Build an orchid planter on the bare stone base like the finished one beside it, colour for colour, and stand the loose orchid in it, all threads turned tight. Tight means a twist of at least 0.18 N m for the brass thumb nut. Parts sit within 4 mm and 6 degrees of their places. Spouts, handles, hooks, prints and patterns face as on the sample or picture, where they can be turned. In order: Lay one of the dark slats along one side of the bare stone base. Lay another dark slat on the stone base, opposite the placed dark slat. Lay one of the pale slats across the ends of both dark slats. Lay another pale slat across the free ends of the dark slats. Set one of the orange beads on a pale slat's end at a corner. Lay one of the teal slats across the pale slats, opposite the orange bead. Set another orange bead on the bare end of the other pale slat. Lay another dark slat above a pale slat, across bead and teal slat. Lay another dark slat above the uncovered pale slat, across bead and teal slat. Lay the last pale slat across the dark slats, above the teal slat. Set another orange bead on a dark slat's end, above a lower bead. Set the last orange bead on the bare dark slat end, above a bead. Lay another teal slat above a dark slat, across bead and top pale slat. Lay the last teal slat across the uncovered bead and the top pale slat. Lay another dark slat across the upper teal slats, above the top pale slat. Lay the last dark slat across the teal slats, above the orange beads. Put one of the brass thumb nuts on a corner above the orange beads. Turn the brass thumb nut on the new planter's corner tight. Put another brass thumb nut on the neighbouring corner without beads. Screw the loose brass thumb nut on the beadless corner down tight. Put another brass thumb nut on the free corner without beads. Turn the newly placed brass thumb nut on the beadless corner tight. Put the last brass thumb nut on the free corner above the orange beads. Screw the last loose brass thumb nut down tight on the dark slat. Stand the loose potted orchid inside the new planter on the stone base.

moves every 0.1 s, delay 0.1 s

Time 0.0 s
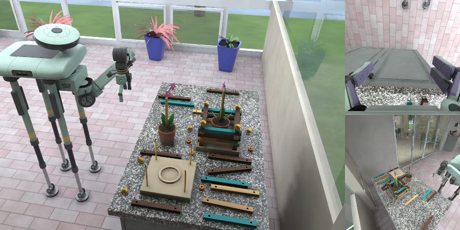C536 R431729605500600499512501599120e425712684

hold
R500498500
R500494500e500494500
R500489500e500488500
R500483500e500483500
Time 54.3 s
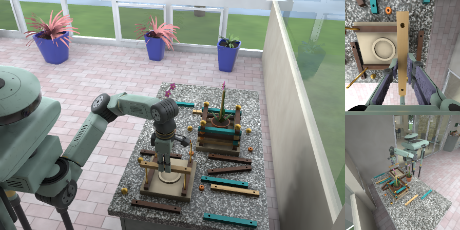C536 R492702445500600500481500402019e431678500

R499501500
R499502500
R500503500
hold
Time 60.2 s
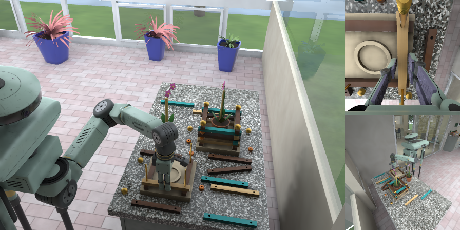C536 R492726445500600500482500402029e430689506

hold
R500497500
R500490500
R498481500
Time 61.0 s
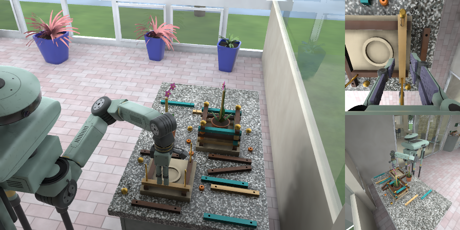C536 R491717445500600500482500402035e429683505

R467471505e480494505
R464479504e483502507
R462488503e480505509
R459498502e469500508
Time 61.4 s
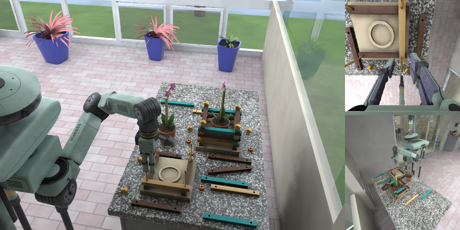C536 R477702447501600500482500402035e420680507

R455506500e463501509
R454512497500501501500e460502508
R455516495e456501505
R459518495e460503504
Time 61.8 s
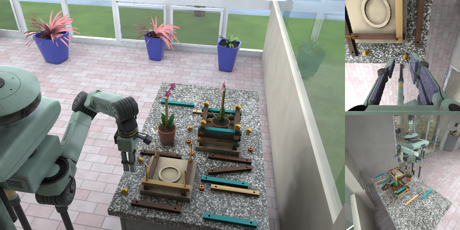C536 R460703448501600500481501402035e406681511

R466516495
R475513497
R483510498
R490506498
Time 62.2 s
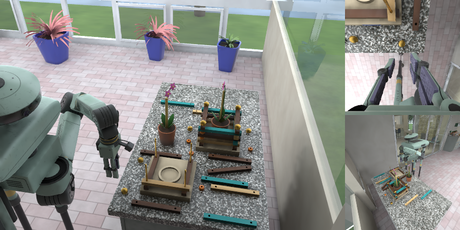C536 R443710447501600501481501402035e392684513

R495503499
hold
hold
hold
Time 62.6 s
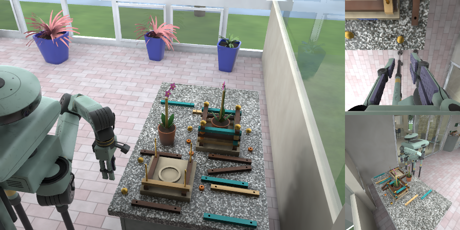C536 R440712446500600500481500402035e391685513

B500501500
B500505500
B500510500
B500516500
B500521500
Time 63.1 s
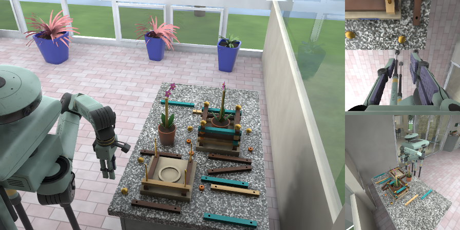C536 R441712447500600500481500402035e391685515

B500525500
B500529500
B500532500
B500536500
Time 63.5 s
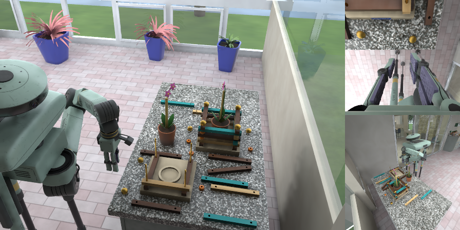C536 R443712459500600500481500402035e393685526

B500538501
B500541501
B501542500
B501543500
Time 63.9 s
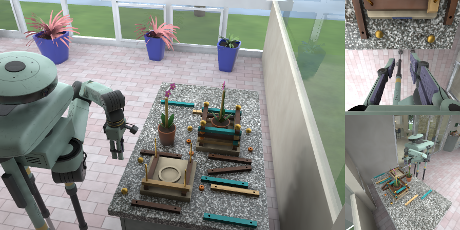C536 R445712475500600500481500402035e396685542

B500543500
B500543500
B500542500
B500539500
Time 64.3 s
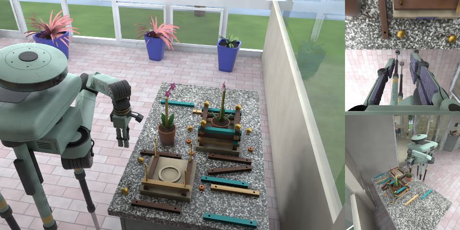C536 R449712493500600500481500402035e399685560

B500536500
B500533500
B500530500
B500526501
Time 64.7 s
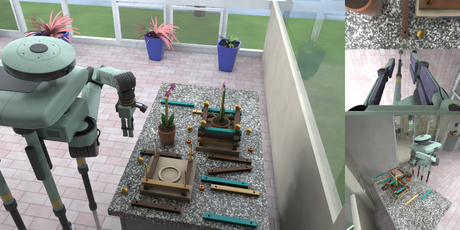C536 R452712509500600500481500402035e402685576

B500522501
B500517500
B500512500
B500506500
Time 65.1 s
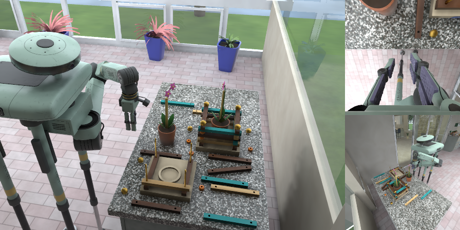C536 R453712518500600500481500402035e403685586

hold
hold
hold
hold
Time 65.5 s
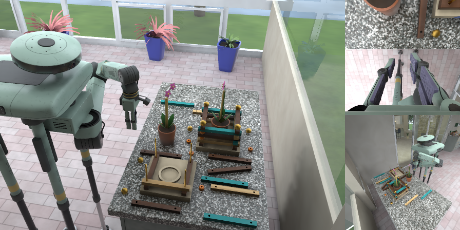C536 R453712520500600500481500402035e404685587

R502503505500497500500
R506507511500494500500e485498498
R511512520500490500500e475496496
R515515527500488500500e479501498
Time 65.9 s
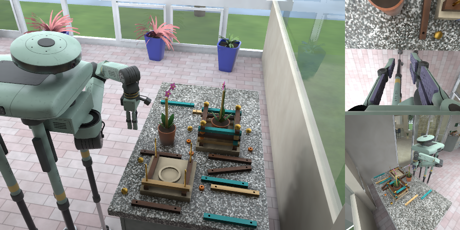C536 R455713523500600500485500401035e401685587

R523515533500488500500
R531512537500491499500
R537509538500495499500
R540505537e514496500
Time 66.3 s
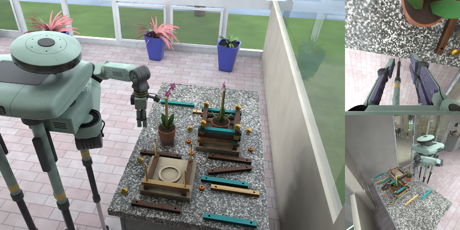C536 R465719536499600499501499400035e397687588

R542503534501501499500e516486496
R544502532502503499500e524491498
R546503528501504499500e532500501
R548503526501504499500
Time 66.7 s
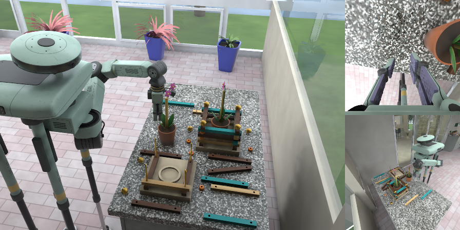C536 R483721550499600500501500400035e405685587

R550503525501504499500
R551503523501505499500
R551504521500505499500
R551504521500505499500
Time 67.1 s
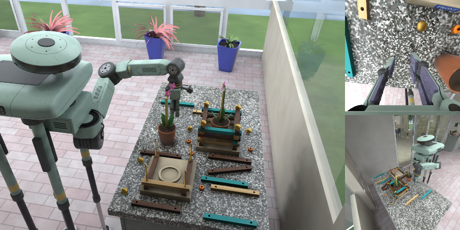C536 R501723559499600500496500400035e421686586

R550504521501505499500
R550504521501505499500
R551503521501505499500
R549503520501504498500
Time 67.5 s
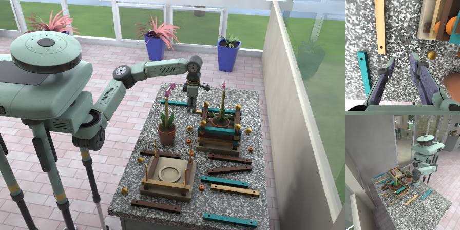C536 R526725569498600499488499401035e440688581

R544503517501504498500
R537503514501504499500
R528502510501503499500
R519501507
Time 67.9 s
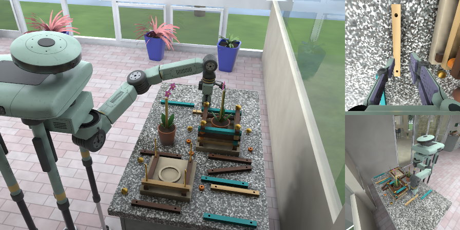C536 R544726576499600499483499402035e458690572

R509500503
hold
hold
hold
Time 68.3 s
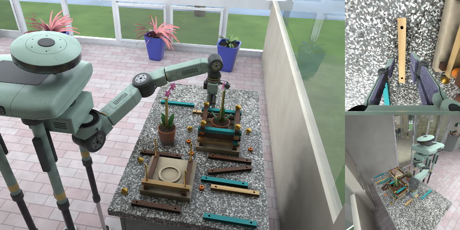C536 R549726578500600500482500402035e463690568

hold
hold
R500510501
R500519502
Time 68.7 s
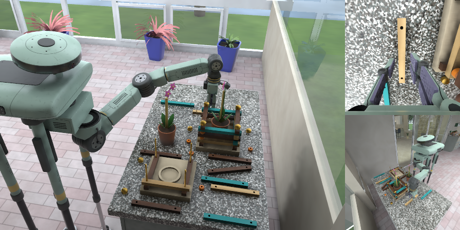C536 R549727578500600500481500402035e463690568

R500523502500499500500
R500520501
R500515500
R500510500
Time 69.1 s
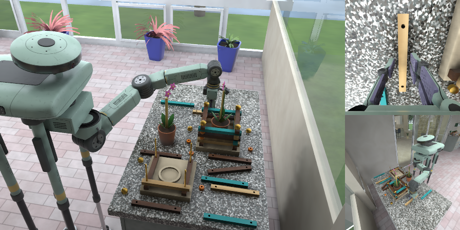C536 R549736579500600500482500402035e461694571

R500505500
hold
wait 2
R500500500500500500465
hold
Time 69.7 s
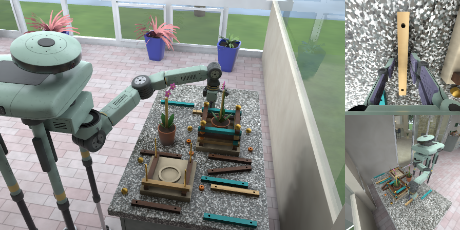C536 R549738579500600500482500402035e461696572

hold
hold
hold
hold
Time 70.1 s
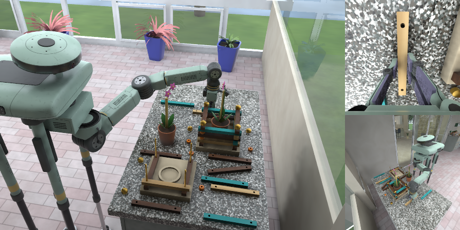C536 R549738579500600500482500402019e461696572

hold
hold
R500496500
R500489500
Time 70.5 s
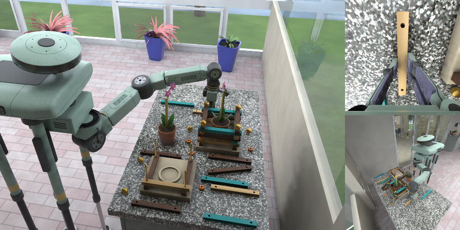C536 R549737579500600500482500402019e461696572

R499482499
R496476499
R490476500
R482481500
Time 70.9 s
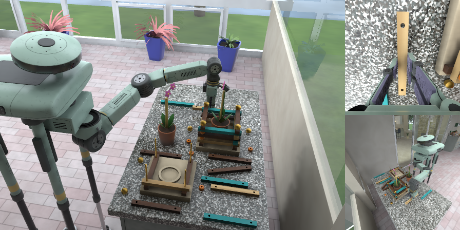C536 R548730578500600500482500402019e461692570

R471486499
R461491498
R453495498
R450498497
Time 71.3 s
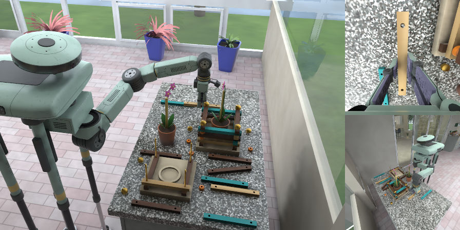C536 R534724578501600501482501402019e450688577

R450500497
R449502497
R449503497
R450503497
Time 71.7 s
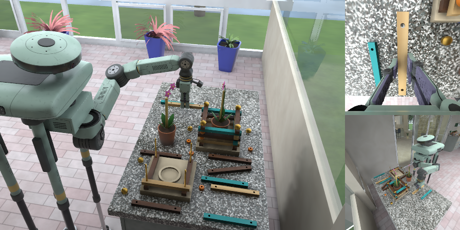C536 R515724578501600501482501402019e428688586

R455503498
R461503498
R470502498
R479502499
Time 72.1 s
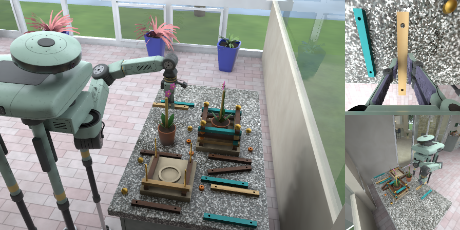C536 R494725577501600501482501402019e409689589

R488501500
hold
R499500500
hold
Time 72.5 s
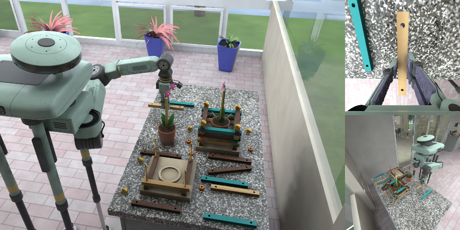C536 R489726577500600500482500402019e404690589

hold
B499498500
B495492500
B489484500
B484477500
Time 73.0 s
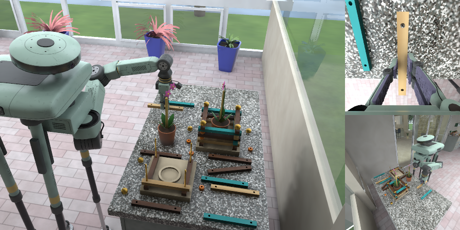C536 R488726576500600500482500402019e403690588

B480470500
B476465499
B475463499
B474462500
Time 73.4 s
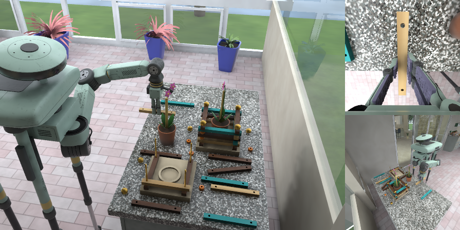C536 R478726566500600500482500402019e393690578

B474463500
B477466500
B481471499
B484477500
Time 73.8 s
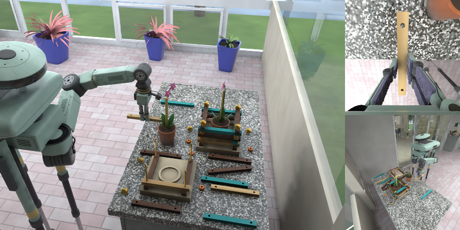C536 R463725550500600500482500402019e379690564

B489485500
B495492500
hold
hold
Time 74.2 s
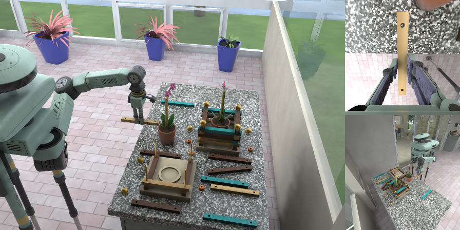C536 R458725545500600500482500402019e373690557

hold
hold
hold
hold
R495496496
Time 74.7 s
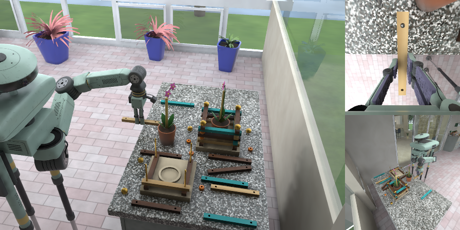C536 R459726545500600500482500402019e373690557

R489491491500499500500
R483485484
R480480477500501500500
R483479470499503500500
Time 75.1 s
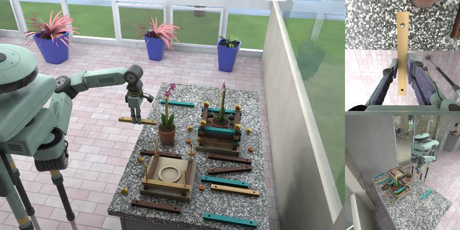C536 R456723543500600500483501401019e370688556

R488480464499504501500
R498480461500505501500e513490497
R508482461500505501500e526492499
R520482462e539494500
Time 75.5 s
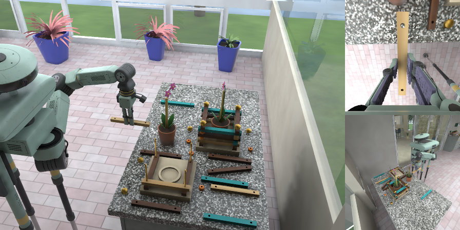C536 R449713527501600501477501403019e369683554

R529483463499501500500e549495498
R535483464e557499495
R538484466e559500491
R539485468500499500500e558499486
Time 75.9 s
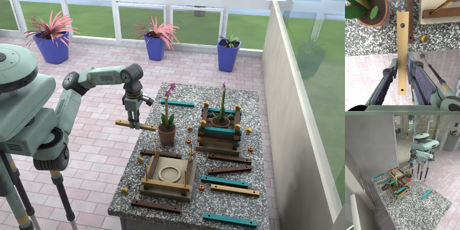C536 R460705511500600500475500403019e389681552

R541487468500498499500e552493481
R541489467500498499500e544487476
R541491468500498499500e540486473
R542494467500498499500
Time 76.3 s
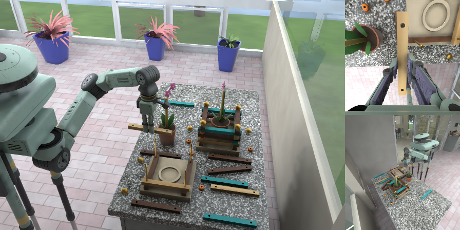C536 R474700498499600500476500403019e412678544

R541498468500498499500
R538499470500498499500
R533500475500498499500
R524501482
